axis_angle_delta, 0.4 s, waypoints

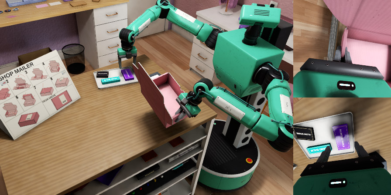R 637 -372 946, 0 0 -100, -99 12 0, 80. L 629 205 994, 43 -19 -88, 10 -96 25, 9. Base. Camera 1169 932 1864, -35 -68 -64, -90 44 3

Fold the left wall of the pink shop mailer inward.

right position: 0.0 0.0 0.0
left position: 0.4 -2.1 -2.3; rotation: 0.67 -0.49 -0.56 17.6; gripper: 0.6
base: 0.0 0.0 0.0
